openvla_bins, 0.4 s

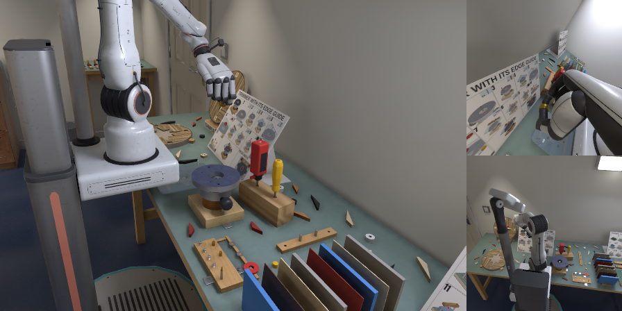R -39 -191 1273, 5 88 48, 60 36 -71, 0, tips 24 50 155, 26 79 157, 9 64 89, -15 61 80, -31 59 72. Base. Camera 1434, 4 -91 -41

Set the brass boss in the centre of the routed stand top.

62 103 181 127 133 139 0 129 129 127 128 128 128 128 128 128 128 128 128 128 128 128 128 128 128
